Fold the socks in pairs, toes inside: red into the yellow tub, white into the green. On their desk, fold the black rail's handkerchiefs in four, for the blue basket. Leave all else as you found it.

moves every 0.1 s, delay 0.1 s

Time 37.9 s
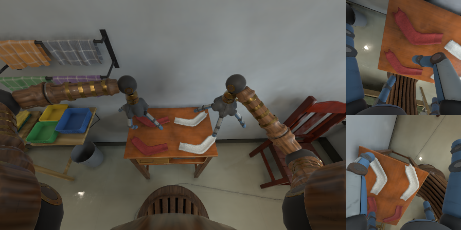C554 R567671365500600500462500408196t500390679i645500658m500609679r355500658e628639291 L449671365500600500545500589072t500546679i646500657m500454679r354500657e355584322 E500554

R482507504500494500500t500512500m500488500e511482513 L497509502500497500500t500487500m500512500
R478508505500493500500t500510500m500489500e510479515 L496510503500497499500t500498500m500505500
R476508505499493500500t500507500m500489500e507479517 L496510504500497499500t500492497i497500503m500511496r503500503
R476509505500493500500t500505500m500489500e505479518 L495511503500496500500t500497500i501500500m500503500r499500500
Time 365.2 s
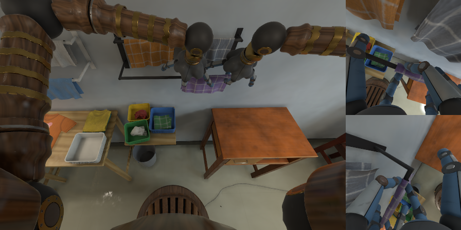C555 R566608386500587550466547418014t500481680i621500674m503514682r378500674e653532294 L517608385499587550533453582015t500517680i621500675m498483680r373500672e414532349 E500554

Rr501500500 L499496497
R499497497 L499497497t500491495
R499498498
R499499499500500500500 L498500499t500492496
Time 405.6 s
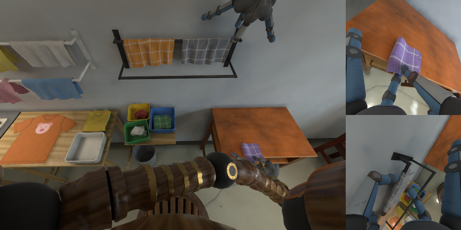C554 R565564403499587550467547418044t500468679i644500660m500532679r357500660e644524304 L626713316510561578524422558000t500504681i634500667m500485685r365500667e533612277 E500554

L497475506496498498500i492500505r508500505
L496475506495499498500i492500505r508500505
L496472508494498498500r509500505
L496470509493496498500r506500503
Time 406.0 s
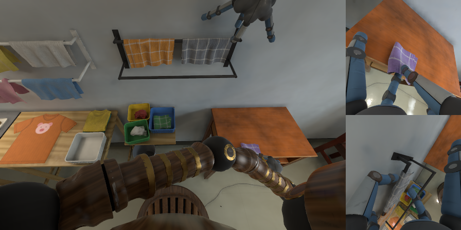C554 R565564403499587550467547418044t500468679i644500660m500532679r357500660e644524304 L626704318510566575520425563000t500504681i624500673m500485685r375500673e532604290 E500555

L494468511493495497500
L491468512493495497500r503500501
L490469512492496497500r503500501
L488472512492495497500r503500501
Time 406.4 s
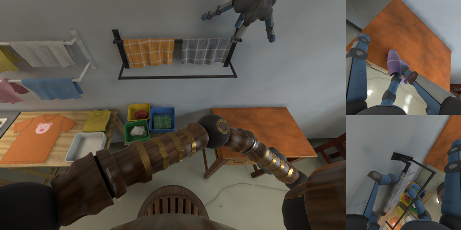C554 R565564403499587550467547418044t500468679i644500660m500532679r357500660e644524304 L623691323509573568513431572000t500504681i621500675m500485685r381500676e528594304 E500555

L486475511493495498500
L484479508495496499500
L480482506496497499500
L477483506497497499500
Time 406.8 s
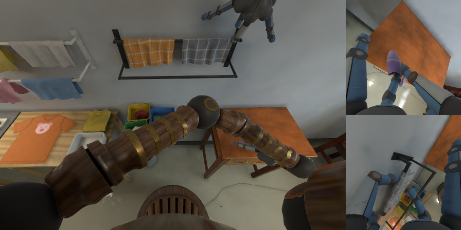C555 R565564403499587550467547418044t500468679i644500660m500532679r357500660e644524303 L618681327508579561506439579000t500504681i621500675m500485685r384500677e521587317 E500554

L474485507497497499500
L472488505497498499500e479491522
L471489504498498499500e480490520
L471491504498498500500
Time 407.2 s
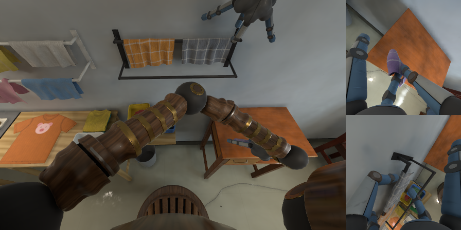C554 R565564403499587550467547418044t500468679i644500660m500532679r357500660e644524303 L607675330508582557502443582000t500504681i621500675m500485685r384500677e511582328 E500555

L471494502498497500500
L473495501498497500500
L483497501
hold
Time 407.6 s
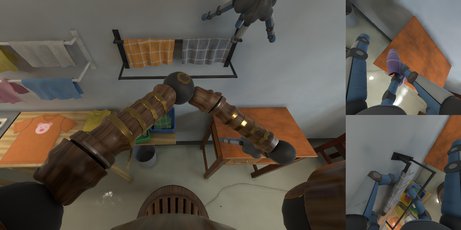C555 R565564403499587550467547418044t500468679i644500660m500532679r357500660e644524303 L595672331507583555499445584000t500504681i621500675m500485685r384500677e502580336 E500554

L499499499
hold
L499499499
hold
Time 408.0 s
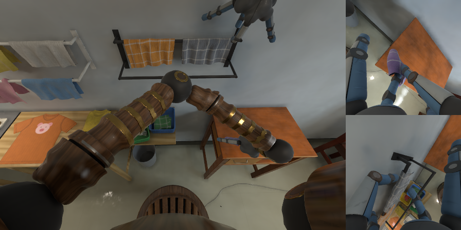C555 R566564403499587550467547418044t500468679i644500660m500532679r357500660e644524303 L594672331506584555499445584000t500504681i621500675m500485685r384500677e501580336 E500554

hold
L499500500
hold
hold
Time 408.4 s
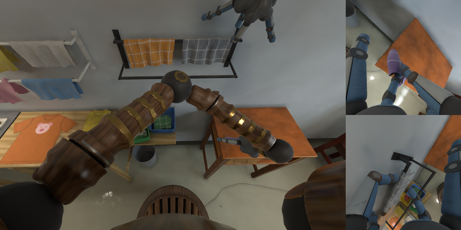C555 R565564403499587550467547418044t500468679i644500660m500532679r357500660e644524303 L594672332506584555499445584000t500504681i621500675m500485685r384500677e501580336 E500554

hold
hold
hold
hold
hold
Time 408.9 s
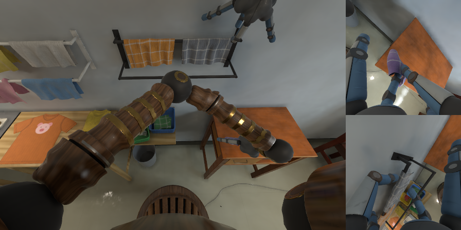C555 R565564403499587550467547418044t500468679i644500660m500532679r357500660e644524303 L594672332506584555499445584000t500504681i621500675m500485685r384500677e501580336 E500554

hold
hold
L488497501
L477495503499500500500
L472494506
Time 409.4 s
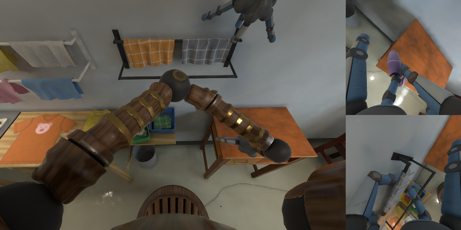C554 R565564403499587550466547418044t500468679i644500660m500532679r357500660e644524303 L590672332506584555499445584000t500504681i621500675m500485685r384500677e499579337 E500555

L471494506499500500500
L470495506499500500500
L470495507
L469494508499500501500
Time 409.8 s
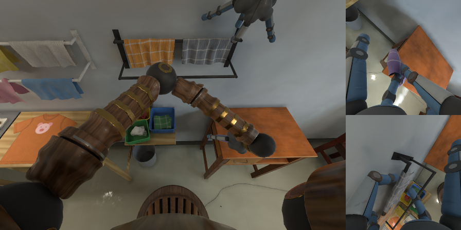C555 R565564403499587550467547418044t500468679i644500660m500532679r357500660e645524303 L578670335507584553499447585000t500504681i621500675m500485685r384500677e488577344 E500554

L468494509
L467494510499499500500e471492512
L466495511499499500500e468492512
L466495512499500501500e467493511
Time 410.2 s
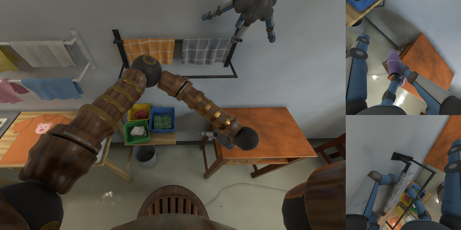C555 R566564403499587550467547418044t500468679i644500660m500532679r357500660e645524303 L565667340507585552499448585000t500504681i621500675m500485685r384500677e475574350 E500555

L466495512499500501500e466493510
L465495513e465491509
L465496514499499501500
L465496515498499501500
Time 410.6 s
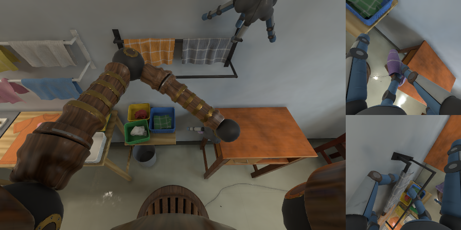C555 R566564403499587550467547418044t500468679i644500660m500532679r357500660e645524303 L550665346506586551499449586000t500504681i621500675m500485685r384500677e460570355 E500555

L465496517
L465497517499500500500
L465497517499500500500
L465497518499500501500e461488501
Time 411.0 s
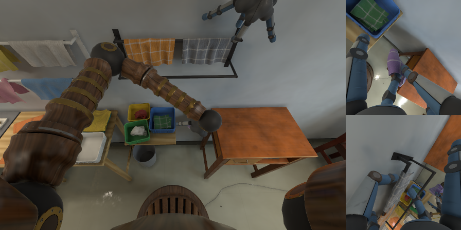C555 R566564403499587550467547418044t500468679i644500660m500532679r357500660e645524303 L535664354506587549499451587000t500504681i621500675m500485685r384500677e443567357 E500554

L465497518499500501500e461488499
L466498518499499500500e463492497
L467499518499499500500e463492496
L467499519499500500500e465492494
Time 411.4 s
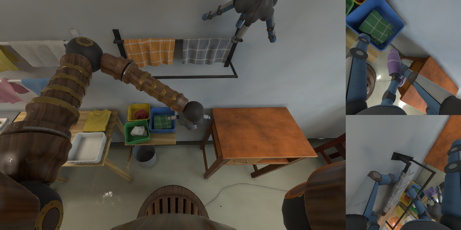C555 R566564403499587550467547418044t500468679i644500660m500532679r357500660e645524303 L520664362505588548499452588000t500504681i621500675m500485685r384500677e426563356 E500554

Re498500502 L467499519e464492494
L466499521499500500500e464492492
L466499523e465492490
L466501524e468493490
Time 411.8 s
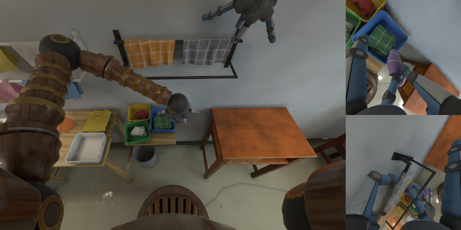C555 R566564403499587550467547418044t500468679i644500660m500532679r357500660e645524302 L506665372505588546499454589000t500504681i621500675m500485685r384500677e411560353 E500554

L466501525
L468499526500500500500
L471503524
L476501523
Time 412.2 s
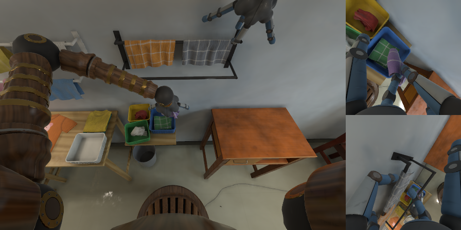C555 R566565403499587550467547418044t500468679i644500660m500532679r357500660e646524302 L493666383505589546499454589000t500504681i621500675m500485685r384500677e397557349 E500554

L479501521
L484501519499500500500
L489503518e497498498
L493509515e500504500
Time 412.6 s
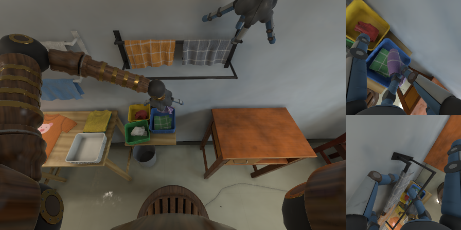C555 R566565403499587550467547418044t500468679i644500660m500532679r357500660e646524302 L485666393505589545500455589000t500504681i621500675m500485685r384500677e390556346 E500554

L495516512e503513502
L496522511e503518503
L498524509e506519504
L498516505
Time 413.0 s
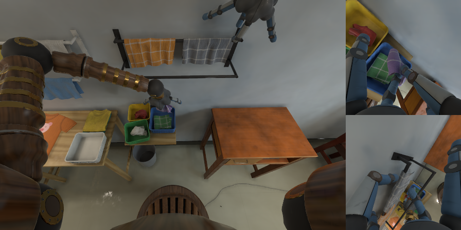C555 R566564403499587550467547418044t500468679i644500660m500532679r357500660e646524302 L483673399505589545499455589000t500504681i621500675m500485685r384500677e390558346 E500554

hold
hold
hold
hold
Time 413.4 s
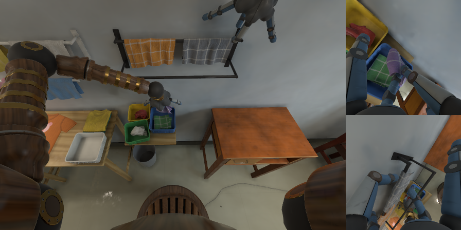C555 R566564402499587550467547418044t500468679i644500660m500532679r357500660e646524302 L483676400505589545500455589000t500504681i621500675m500485685r384500677e391561347 E500554

hold
hold
L500499499
hold
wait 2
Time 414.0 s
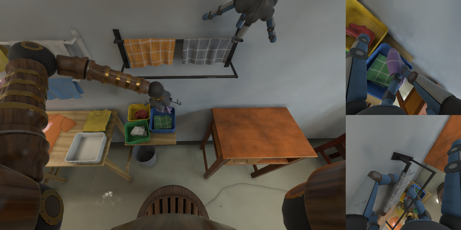C555 R566564403499587550467547418044t500468679i644500660m500532679r357500660e646524302 L483676400505589545499455589000t500504681i621500675m500485685r384500677e391561347 E500554

hold
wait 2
L501504498
L502509498500499500500
L503512497500499501500
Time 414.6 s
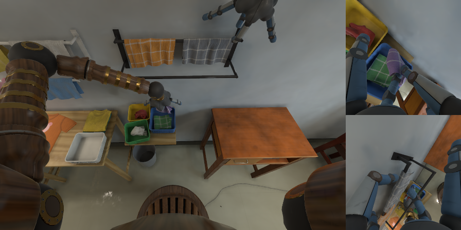C555 R566564403499587550467547418044t500468679i644500660m500532679r357500660e646524302 L483677400505589545499455589000t500504681i621500675m500485685r384500677e391562347 E500554

L502512497
L501512496501499501500
L499513495
L498513493500500501500
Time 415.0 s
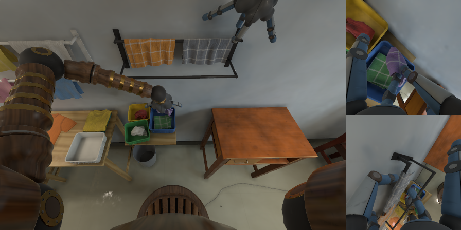C555 R566564403499587550467547418044t500468679i644500660m500532679r357500660e646524302 L484682399503589545499455589000t500504681i621500675m500485685r384500677e394567348 E500554

L497512491e503507501
L496511488499500500500
L495511486499499501500
L495510486499499501500
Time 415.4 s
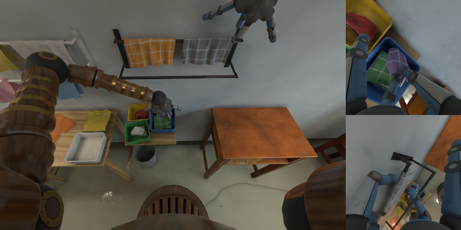C555 R566564403499587550467547418044t500468679i644500660m500532679r357500660e646524302 L484688395503589545499455589000t500504681i621500675m500485685r384500677e394570348 E500554

L495508487
L495507487499500500500
L495507487498500501500
L495506487
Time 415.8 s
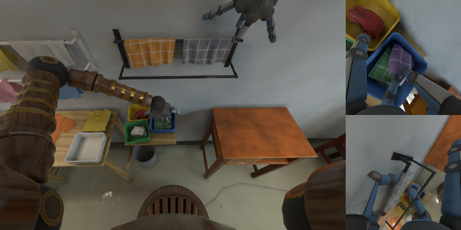C555 R566564403499587550467547418044t500468679i644500660m500532679r357500660e646524302 L482692390501590544499456590000t500504681i621500675m500485685r384500677e393574347 E500554

L495505487499500501500
L495504488498499501500e500501500
L496503489
hold
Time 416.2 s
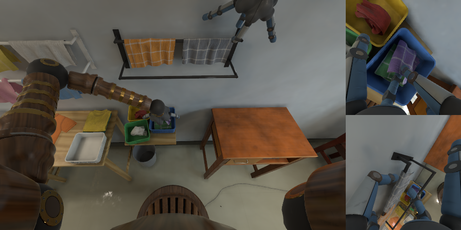C555 R566564403499587550467547418044t500468679i644500660m500532679r357500660e646524302 L480695384500591541499459591000t500504681i621500675m500485685r384500677e392575347 E500555

hold
L499500499
hold
L499499499
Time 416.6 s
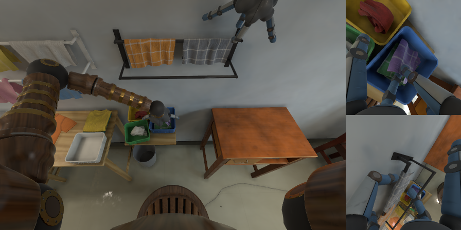C555 R566564403499587550467547418044t500468679i644500660m500532679r357500660e646524302 L479696383499591541499459591000t500504681i621500675m500485685r384500677e392575347 E500554

hold
Lt500486493i500500499m500527486r499500500
Lt500496497i507500495m500515490r491500496
L499498498500501499500t500515500i519500488m500496494r480500489
Lt500524499i523500485m500484495r478500486
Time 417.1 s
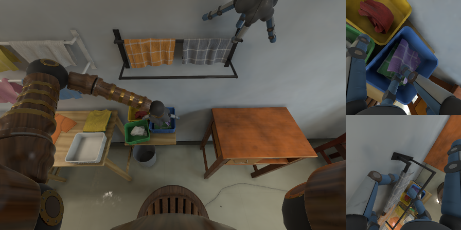C555 R566564403499587550467547418044t500468679i644500660m500532679r357500660e646524302 L479696383499591541499459591000t500505681i621500675m500485685r382500676e392575346 E500554

L499498498t500525498m500476499r480500486
L499497497t500518500i508500493m500483500r487500489
L499496496t500507498i505500496m500493499
L499495496t500502499i505500496m500500499
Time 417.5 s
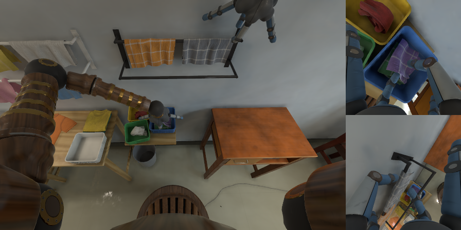C555 R566564403499587550467547418044t500468679i644500660m500532679r357500660e646524302 L479695382500591541499459591043t500530680i642500661m500468680r356500660e391575346 E500555

L500494496r495500496
L500491495i501500499r495500496
L499488493500501501500i501500499e500490501
L500483491500502501500e502484502
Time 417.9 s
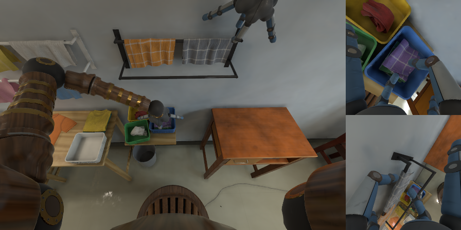C555 R566564403499587550467547418044t500468679i644500660m500532679r357500660e646524302 L479692381500591541499459591045t500532679i645500659m500468679r357500660e390573346 E500555

L502477490500503501500
L505470489500503502500
L507465487500504502500
L510460486500504502500e506471502
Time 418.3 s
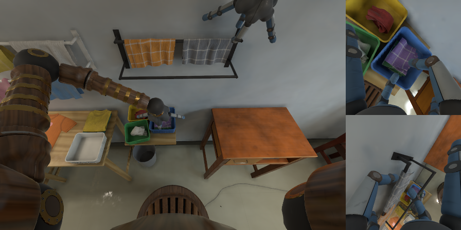C555 R566564403499587550467547418044t500468679i644500660m500532679r357500660e646524302 L480683377500591541504459591045t500532679i645500659m500468679r354500658e391565346 E500555

L512458486500504502500e511466503
L514457487500504502500
L514460489500504502500
L508477493
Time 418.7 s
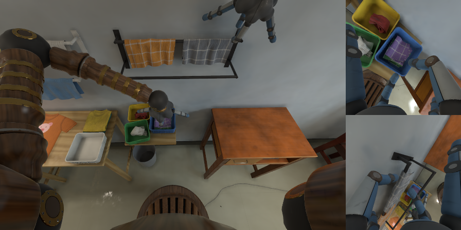C555 R566564403499587550467547418044t500468679i644500660m500532679r357500660e646524302 L486665371500591541511459591045t500532679i645500659m500468679r354500658e394552347 E500554

hold
hold
hold
hold
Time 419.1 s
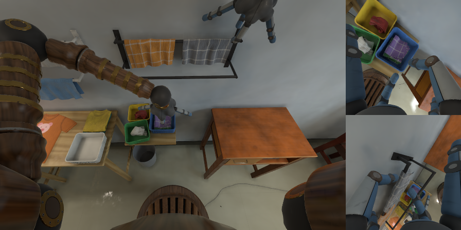C555 R566564403499587550467547418044t500468679i644500660m500532679r357500660e645524302 L488659370500591541513459590045t500532679i645500659m500468679r354500658e395547347 E500555

L500497498
L504486494500501501500
L509475491501502501500
L511468490501503501500e510476498
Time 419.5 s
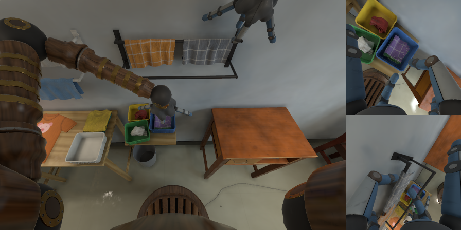C555 R566564403499587550467547418044t500468679i644500660m500532679r357500660e646524302 L489657369500591541514459590045t500532679i645500659m500468679r354500658e396546347 E500555

L511466491501503501500
L512463492502503502500
L512462493502503502500
L512460495501503502500e503493499
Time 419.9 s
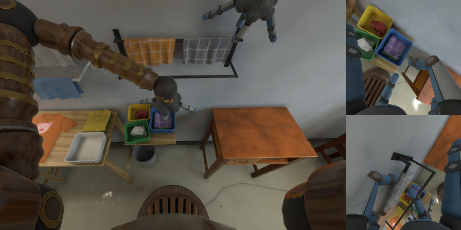C555 R566563403499587550467547418044t500468679i644500660m500532679r357500660e645524302 L494641365500590543518458589045t500532679i645500659m500468679r354500658e400534346 E500555

L512458496501503501500e501495498
L512457498502503501500e502496499
L513456499502503502500e504498501
L513454502502503502500e505496501
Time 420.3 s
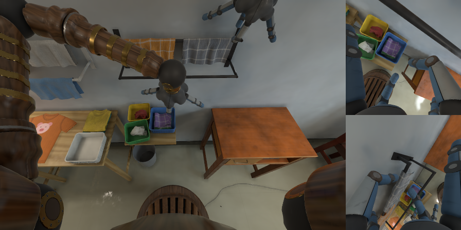C555 R566564403499587550467547418044t500468679i644500660m500532679r357500660e645524302 L500623364500589545524456587045t500532679i645500659m500468679r354500658e401529345 E500554

L513452504502503502500e505502503
L512451506502503502500e507498501
L511452508502503502500
L511453510502503502500e509483497
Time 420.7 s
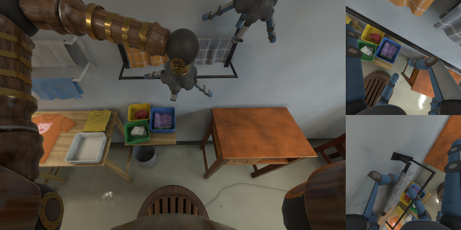C555 R566564403499587550467547418044t500468679i644500660m500532679r357500660e645524302 L506603366500588548529455584045t500532679i645500659m500468679r354500658e403528345 E500554

L510455511502503502500e509499503
L509455514e509502504
L508455518e509493500
L507455523e509487497
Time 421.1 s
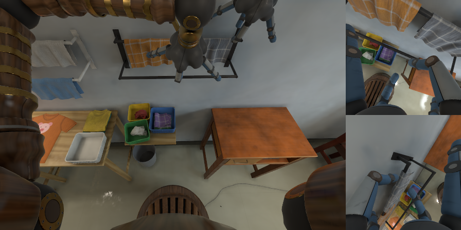C555 R566564403499587550467547418044t500468679i644500660m500532679r357500660e645524303 L511583371499587549534454582045t500532679i645500659m500468679r354500658e407524345 E500555

L507459526
L506467529
L505477530
L503489531
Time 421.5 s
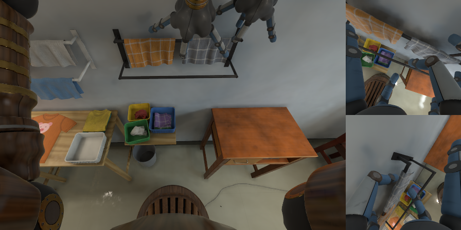C555 R566563403499587550467547418044t500468679i644500660m500532679r357500660e645524302 L514565383499587549534454582045t500532679i645500659m500468679r354500658e412518344 E500555

L503497531
L502503531
L502505530
L501503518
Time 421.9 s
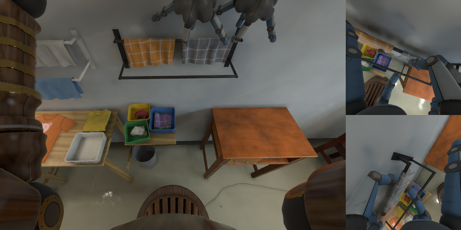C555 R566563403499587550467547418044t500468679i644500660m500532679r357500660e645523302 L516563397499587549534454582045t500532679i645500659m500468679r354500658e416519345 E500554

hold
hold
hold
hold
